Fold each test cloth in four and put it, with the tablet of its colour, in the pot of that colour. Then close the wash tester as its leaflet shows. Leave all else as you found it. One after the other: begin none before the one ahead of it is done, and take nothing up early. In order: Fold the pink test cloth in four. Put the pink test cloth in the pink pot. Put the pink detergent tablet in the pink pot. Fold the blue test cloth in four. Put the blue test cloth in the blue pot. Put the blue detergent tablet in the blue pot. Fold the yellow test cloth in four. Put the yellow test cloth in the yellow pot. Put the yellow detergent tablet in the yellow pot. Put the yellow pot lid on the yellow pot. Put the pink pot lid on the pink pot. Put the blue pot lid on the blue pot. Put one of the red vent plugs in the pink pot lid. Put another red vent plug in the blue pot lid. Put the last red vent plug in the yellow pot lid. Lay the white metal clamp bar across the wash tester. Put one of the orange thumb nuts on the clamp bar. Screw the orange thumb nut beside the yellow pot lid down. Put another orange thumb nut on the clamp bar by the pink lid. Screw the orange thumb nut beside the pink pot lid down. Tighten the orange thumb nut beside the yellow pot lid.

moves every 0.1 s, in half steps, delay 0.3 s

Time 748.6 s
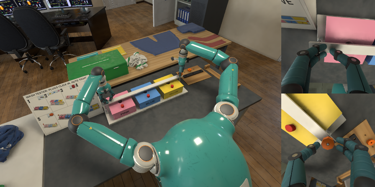C546 R569672470500600500550500587042t500470645i512529646m488529647e628632429 L435673410500600500590500543006t500512645i512489646m488489647e423632339

R500502502500604500500 Lt500501500
R498504502500598498500 Li500498501
R498502500500560498500
R500500500500522500500
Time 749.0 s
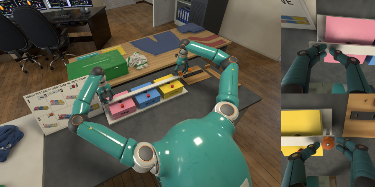C546 R569673470500600500597500526042t500470645i512529646m488529647e628631428 L435673410500600500590500543006t500512645i512489646m488489646e423632339

Lm500498501
Rt500504500i500496500m500496500
Rt500505500m500495500
Rt500505500i500496500m500495500
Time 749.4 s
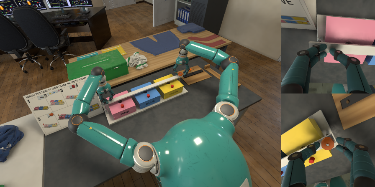C546 R569673470500600500600500498042t500470645i512529646m488529647e628631428 L435673410500600500590500543006t500512645i512489646m488489646e423632339

Rt500505500i500496500m500495500
Rt500501500i500496500m500495500
Rt500499500i500496500m500495500 Lt500500501
Ri500496500m500495500 Lm500497501
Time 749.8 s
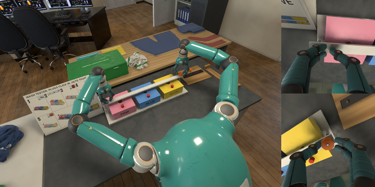C546 R569673470500600500600500499032t500474646i512524646m488523647e628631428 L435673410500600500590500543006t500512645i512489646m488489646e423632338

Ri500496501m500500499
Ri500496501m500501500
Rt500506499i500497499m500495499 Li500499501m500498501
Rt500517494i500489495m500486496 Lt500501500
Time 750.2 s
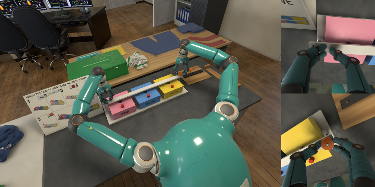C546 R569673470500600500600500499030t500473646i512520647m488520647e628631428 L435673410500600501590500543006t500511646i512488647m488488647e423632338

Rt500518494i500488495m500485496
R498500502500492500500t500520493i500486495m500485495e498492498 Li500500501
R498500502500456500500t500520492i500486494m500484494 Lm500498501
R498500500500418500500t500521492i500484494m500483494
R498500500500400500500t500524490i500482493m500481492 Lm500498501
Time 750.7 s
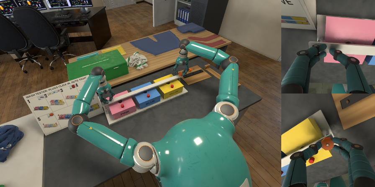C546 R569673470500600500600500499026t500476645i512518646m488518646e628630428 L435673410500600501590500543006t500512646i512488647m488489646e423632338

R498500500500394502500t500526488i500480492m500479491
R498500500500394502500t500528487i500479491m500478490e502502500 L498510500
R500500500500396500500
R500500500500396500500t500527488
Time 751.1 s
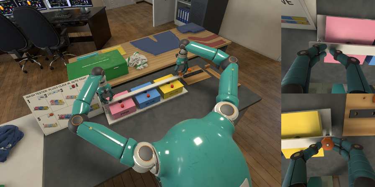C546 R569673470500600500583500556025t500476645i512518646m488518646e628632428 L435673410500600501590500543006t500512646i512489647m488489647e423632338

R500500500498394500500
R500500500498394500500e500502500
R500500500498394500500
R500498500498396502500
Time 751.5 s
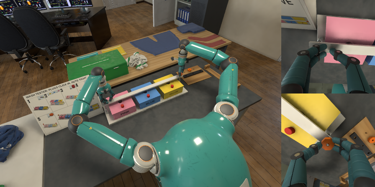C546 R569673470500600501519499598025t500477645i512518646m488518646e628633429 L435674410500600501590500543006t500512646i512489647m488489647e423632338

R500500500498396500500 L500508500
R502500500500394500500e500504502 L500508500500500500500m500499501
R502498500500394500500
R502500500498396500500 L500508500
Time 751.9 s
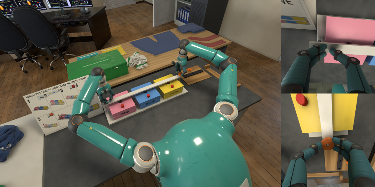C546 R568673470500600500444500583025t500477645i512518646m488518646e628634429 L435674410500600500590500543006t500512646i512489647m488489647e423632338

R502500500498396500500e500502500
R502498500500396500500 L500508500
R502498500500396500500
R502500500500394500500 L500508500
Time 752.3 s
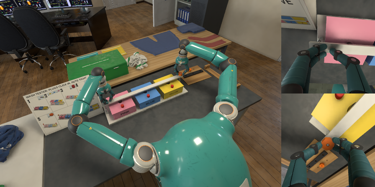C546 R568673470500600500402500518025t500477645i512518646m488518646e628635429 L435674410500600501590500543006t500512646i512489647m488489647e423632338

R502500502500394500500e500500500
R502498502500396498500
R502498502500396498500 L500508500
R502500502500396500500 Li500498501
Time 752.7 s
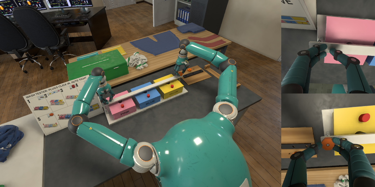C546 R568673470499600500418500443025t500477645i512518646m488518646e628636430 L435674410500600501590500543006t500512646i512489647m488489647e423632338

R502500502500396500500e500500500
R502498502500396500500 L500508500
R500498502500394500500 Li500498500
R500500502500394500500
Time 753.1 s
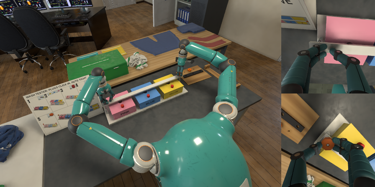C546 R569673470500600500481500402025t500477645i512518646m488518646e628637430 L435674410500600501590500543006t500512646i512489647m488489647e423632338

R500500502500402500500t500524490i500481492m500479492 Lm500499500
R500498502500440500500t500518493i500485494m500484494
R500500502500478500500t500520493i500484494m500483494
Rt500523491i500482492m500480492
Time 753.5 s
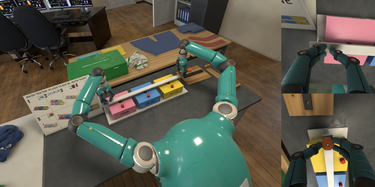C546 R569673470500600500556500417025t500477645i512518646m488518646e628638430 L435675410500600501590500543006t500512646i512488647m488489647e423632338

Rt500525489i500480491m500478491 Li500500501
Rt500527488i500479491m500477490
Li500501500
Rt500520492i500484494m500482493
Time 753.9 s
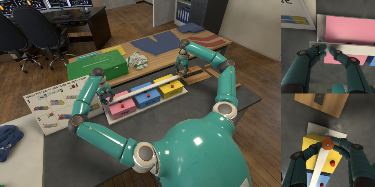C546 R569673470500600500570500429025t500476645i512519646m488519646e627638431 L435675410500600501590500543006t500512645i512489647m488489647e423632338

Rt500507498i500494498m500494498 Lm500501500
Rt500499500i500501500m500501500
Rt500498500i500502500m500502500
Rt500497500i500503500m500503500
Rt500496500i500503500m500503500
Rt500494500i500508500m500508500
Rt500497500m500508500 Li500501500
Rm500505500
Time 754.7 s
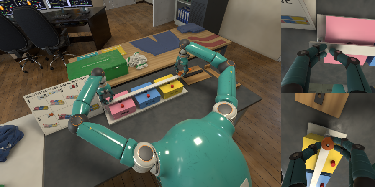C546 R569672470500600500570500429033t500473645i512522646m488523647e627638431 L435675410500600501590499543006t500512645i512489647m488489646e423632338

Lm500499500
R500500500500506500500e500490498
R500500500500544500500
R500500500500582500500
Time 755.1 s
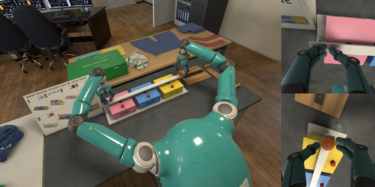C546 R569673470500600500570500429043t500470645i512529646m488529647e627638431 L435675410500600501590499543005t500512645i512489647m488489646e423632338

R498500502500600500500
R498500502500604500500
R500502500500604498500e500492498
R500502500500604498500
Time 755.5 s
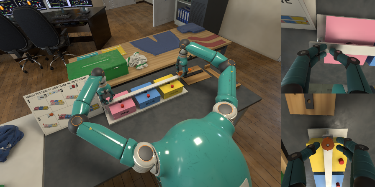C546 R569672470500600500526500403043t500470645i512529646m488529647e628637430 L435675410500600501590499543005t500512645i512489646m488489646e423632338

R500500500500604500500
R500500500500604500500
R500500500500604498500e500492498
R498500500500604498500 Li500499501m500500501
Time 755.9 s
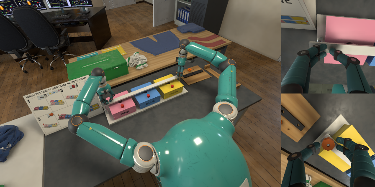C546 R569673470500600500450500413043t500470645i512529646m488529647e628636430 L435675410500600501590499543005t500512645i512489646m488489646e423632338

R498500502502604500500
R500502502500604500500
R500500500500604500500e500492498
R500500500500604500500 Li500499500
